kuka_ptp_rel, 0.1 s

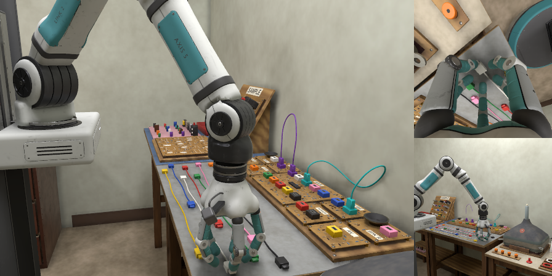R joints 45 36 110 -1 34 -133, 414 -354 26, 0 -1 -100, 1 100 -1, 42, tips 0 -29 147, 28 -9 147, 17 23 147, -17 24 147, -28 -9 147. Torso joints 622. Base. Camera 237 -888 373, 24 95 -22, 97 -24 0

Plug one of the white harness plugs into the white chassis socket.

PTP_REL {A1 0.00, A2 0.32, A3 -0.07, A4 -0.01, A5 -0.25, A6 0.01}
GRIP(42.1)
